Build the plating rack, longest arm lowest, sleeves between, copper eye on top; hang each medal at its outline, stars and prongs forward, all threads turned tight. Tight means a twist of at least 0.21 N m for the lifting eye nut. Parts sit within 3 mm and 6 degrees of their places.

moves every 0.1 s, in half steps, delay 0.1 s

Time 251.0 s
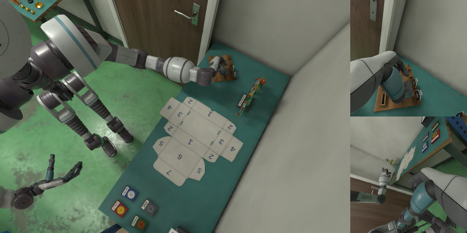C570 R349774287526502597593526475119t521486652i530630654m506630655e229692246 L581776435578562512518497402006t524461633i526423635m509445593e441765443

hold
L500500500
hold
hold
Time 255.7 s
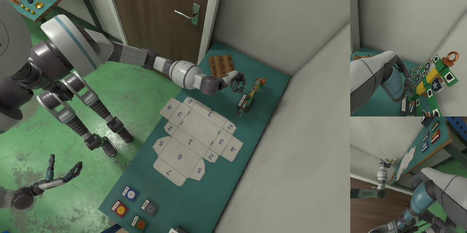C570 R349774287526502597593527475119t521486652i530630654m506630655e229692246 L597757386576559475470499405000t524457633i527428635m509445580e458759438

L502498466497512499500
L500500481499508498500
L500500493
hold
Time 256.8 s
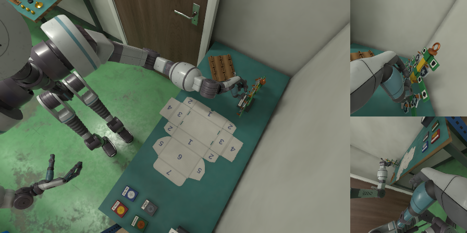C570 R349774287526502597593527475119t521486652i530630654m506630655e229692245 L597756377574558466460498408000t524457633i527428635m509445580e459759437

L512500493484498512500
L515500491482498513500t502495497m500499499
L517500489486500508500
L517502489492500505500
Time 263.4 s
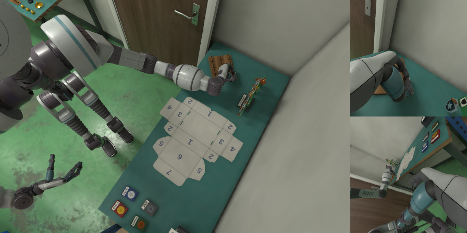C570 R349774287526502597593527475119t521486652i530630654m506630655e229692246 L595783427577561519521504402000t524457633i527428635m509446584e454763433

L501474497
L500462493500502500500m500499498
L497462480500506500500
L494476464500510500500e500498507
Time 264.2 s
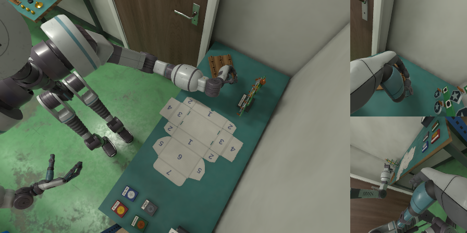C570 R349774287526502597593527475119t521486652i530630654m506630655e229692246 L593774415579561510510503401000t524457633i527428635m509445579e454763434

L482502396494528499500e487510494
L483500397494530499500e490508495
L483500397496530498500e491506494
L483502397496530498500e495506492
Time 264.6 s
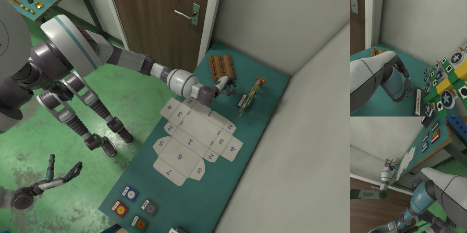C570 R349774287526502597593527475119t521486652i530630654m506630655e229692246 L590775392579560493491500400000t524457633i527428635m509445579e452765432

L486500398496528498500e498504489
L487502402496528500500e501504490
L487502414497524499500e502504492
L488502432497520499500e501502494
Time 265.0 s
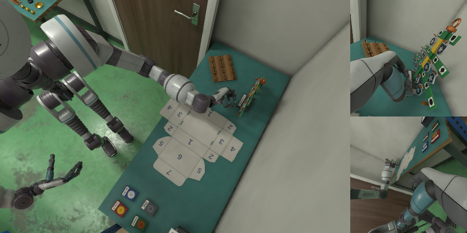C570 R349774287526502597593527475119t521486652i530630654m506630655e229692246 L586775370577559476471499404000t524457633i527428635m509445579e451766429

L493502450497516499500e501502497
L495498465497512499500e501500497
L497500480
hold
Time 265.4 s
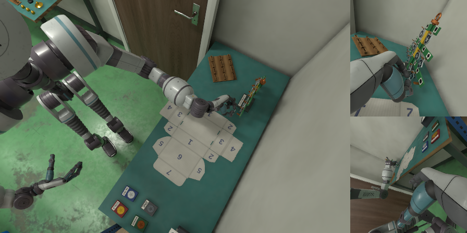C570 R349774287526502597593527475119t521486652i530630654m506630655e229692245 L584776358573559466460497408000t524457633i527428635m509445579e452767428

hold
hold
hold
hold
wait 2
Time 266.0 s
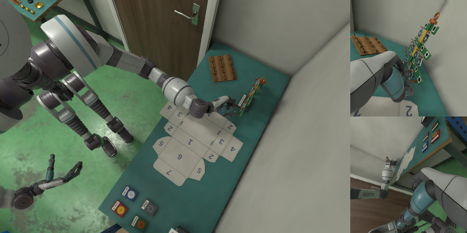C570 R349774287526502597593527475119t521486652i530630654m506630655e229692246 L584775357573559465459497409000t524457633i527428635m509445579e452767428

L504502495498498501500
L509504492497496502500
L513504490498496504500
L515504491
L515502491498498501500
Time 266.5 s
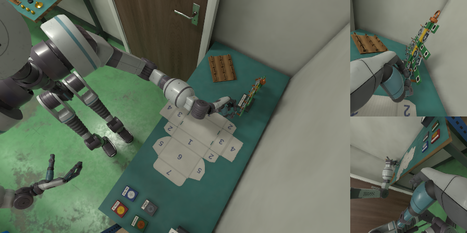C570 R349774287526502597593527475119t521486652i530630654m506630655e229692246 L586776356573559466461495408000t524457633i527428635m509445579e453767425

L514502492e514496489
L510504494
L508504495t501496498i501504498
Lt500499499i500501499
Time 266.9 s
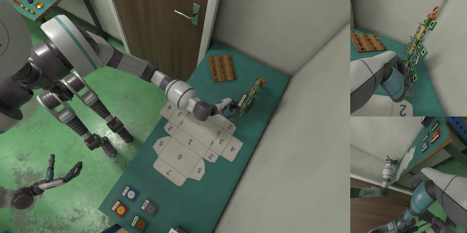C570 R349774287526502597593527475119t521486652i530630654m506630655e229692246 L589777354573559466462494408000t524457633i527428635m509445579e456767422

Lt500501500i500499500
hold
L500500500t500502500i500498500
Li500498500m500501505
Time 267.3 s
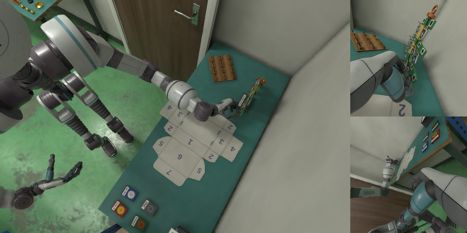C570 R349774287526502597593527475119t521486652i530630654m506630655e229692246 L589777354573559466462494408001t524457633i527427635m509445579e456767421

Lm500501509
Lm500502509
Lm500500507
L498498501m500499505
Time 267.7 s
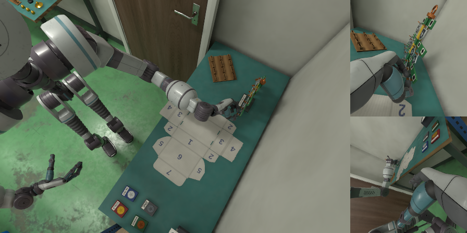C570 R349774287526502597593527475119t521486652i530630654m506630655e229692246 L590777354573559466462494408003t524459633i527425635m509446587e456767421

L490492506
L480484517501500502500
L472470534509500506500
L471460556517498513500e509480544
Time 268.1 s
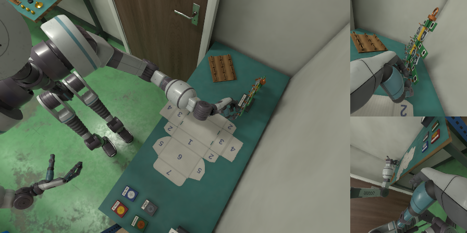C570 R349774287526502597593527475119t521486652i530630654m506630655e229692246 L587775355573560466462494408003t524459633i527425635m509445592e455767423

L478454578530496522500e530462552
L486452591540496530500e544450552
L494452600543500535500m500500501e549438559
L500458606539506537500e544432571
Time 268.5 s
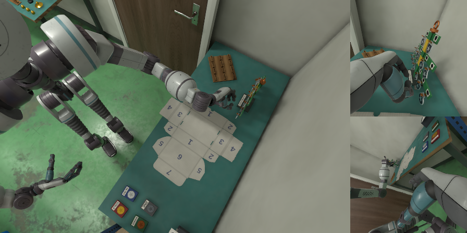C570 R349774287526502597593526475119t521486652i530630654m506630655e229692245 L582767371564574481464507407003t524459633i527425635m509445592e459760434

L506464612533518538500e531424584
L512472615528528541500e518422593
L516478617523536540500e504422594
L516490617517542539500
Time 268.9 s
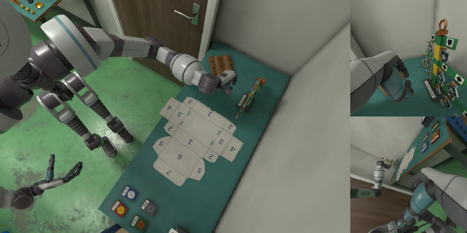C570 R349774287526502597593526475119t521486652i530630654m506630655e229692246 L582760394540591495449518416003t524459633i527425635m509445593e465745451

L511500616512544535500
L502514614511542529500
L493530610509540522500
L487540607506538517500
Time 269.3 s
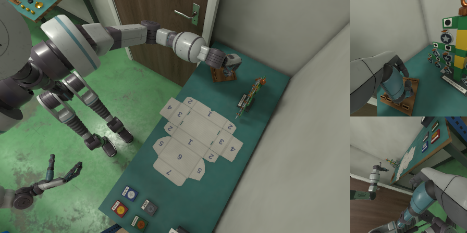C570 R349774287526502597593527475119t521486652i530630654m506630655e229692245 L582760418514599497423509437003t524459633i527425635m509445593e460733468

L484542599506534513500e442486548
L484540585505530511500e452486539
L489530561503522508500e466490526
L491520539502512503500e479496515
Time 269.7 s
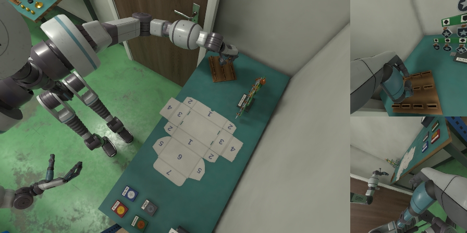C570 R349774287526502597593526475119t521486652i530630654m506630655e229692246 L579769439502600499408501460003t524459633i527425635m509445593e449729478

L497506518
L499504506500502500500
hold
hold
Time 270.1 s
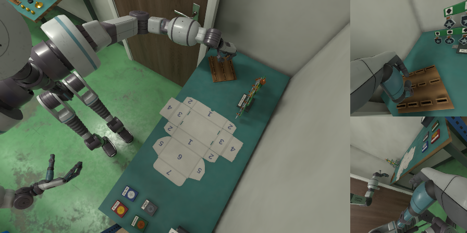C570 R349774287526502597593527475119t521486652i530630654m506630655e229692245 L578771444500600500406500465003t524459633i527425635m509445593e446729480

hold
Lt500501503i499496502m500500501
Lt500517514i498476508m499495514
Lt499548518i499449508m497467540
Lt497570503i502432497m497428542
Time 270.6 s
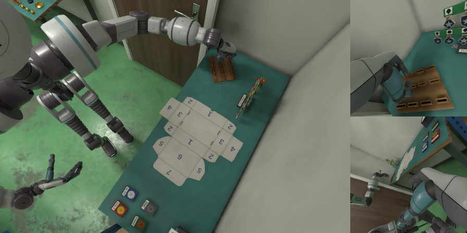C570 R349774287526502597593527475119t521486652i530630654m506630655e229692245 L578771444500600500406500465011t524463638i526418639m509445597e446729480

Lt494565486i505441487m498407523
Lt497537483m500427500
Lt500518485i503486492
Lt502506493m500486494
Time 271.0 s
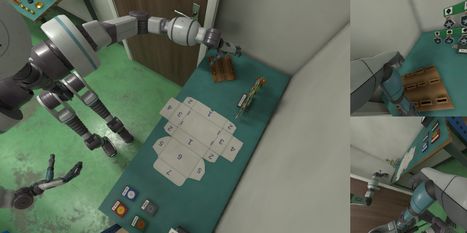C570 R349774287526502597593527475119t521486652i530630654m506630655e229692245 L578771444500600500406500465119t519538637i529345633m505353637e446729480

Lm500495497
Lt501501499i500499500
L500502500t500498501i500502502m500502502
L499514498500506500500t500494505i500505506m500506506
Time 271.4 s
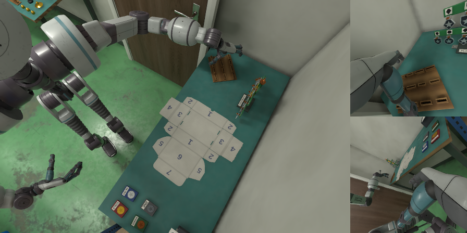C570 R349774287526502597593527475119t521486652i530630654m506630655e229692245 L578771444500600500406500465119t521544630i530341630m506340631e446729480

L499528498500514500500t500491509i500509508m500509509
L498542501500524500500t500489510i500510510m500511510
L498550501500528500500t501495505i500502501m500501500
L500552500500524500500t500494503i500506502m500503500
